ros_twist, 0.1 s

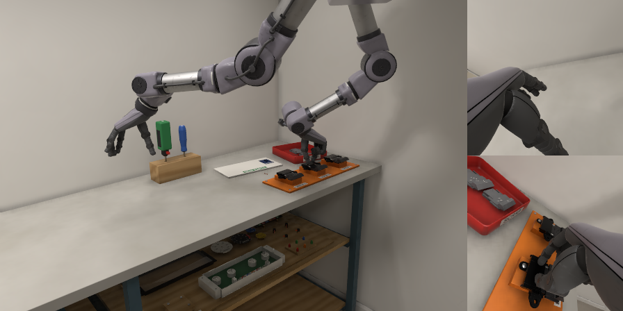R 97 -396 855, 0 0 -100, -75 -66 0, 5, tips 14 32 124, 22 61 124, 5 44 74, -11 40 66, -27 38 60. L 623 4 996, 0 0 -100, -100 0 0, 96, tips 15 12 123, 26 -105 124, 5 -106 125, -16 -106 122, -40 -102 103. Base. Camera 114 1005 1298, 19 -94 -29, -98 -19 -3

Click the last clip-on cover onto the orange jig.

right_twist: {linear: {x: -0.002, y: 0.001, z: -0.034}, angular: {x: 0.00, y: 0.00, z: 0.00}}
right_gripper: {position: 0.000}
right_thumb: {thumb_x: 0.002, thumb_y: 0.035, thumb_z: -0.011}
right_index: {index_x: 0.000, index_y: -0.030, index_z: -0.012}
right_middle: {middle_x: 0.000, middle_y: 0.000, middle_z: 0.000}
right_ring: {ring_x: 0.000, ring_y: 0.000, ring_z: 0.000}
right_little: {little_x: 0.000, little_y: 0.000, little_z: 0.000}
left_twist: {linear: {x: 0.000, y: 0.000, z: 0.000}, angular: {x: 0.00, y: 0.00, z: 0.00}}
left_gripper: {position: 0.096}
left_thumb: {thumb_x: 0.000, thumb_y: 0.000, thumb_z: 0.000}
left_index: {index_x: 0.000, index_y: 0.000, index_z: 0.000}
left_middle: {middle_x: 0.000, middle_y: 0.000, middle_z: 0.000}
left_ring: {ring_x: 0.000, ring_y: 0.000, ring_z: 0.000}
left_little: {little_x: 0.000, little_y: 0.000, little_z: 0.000}
cmd_vel: {linear: {x: 0.000, y: 0.000}, angular: {z: 0.00}}
